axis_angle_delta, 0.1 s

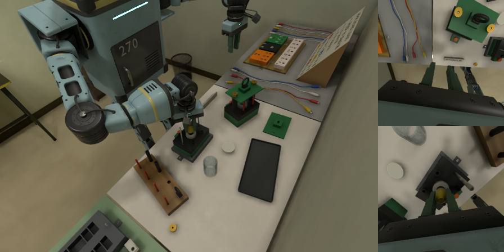R 403 -103 114, 1 0 -100, -63 -78 0, 24. L 385 269 282, 1 0 -100, -17 -99 0, 29. Base. Camera 766 -492 731, -45 48 -75, 80 60 -10

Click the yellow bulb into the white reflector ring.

right position: 0.0 0.0 -1.0; rotation: -0.35 -0.51 0.79 0.1; gripper: 0.0
left position: 0.0 0.0 0.0
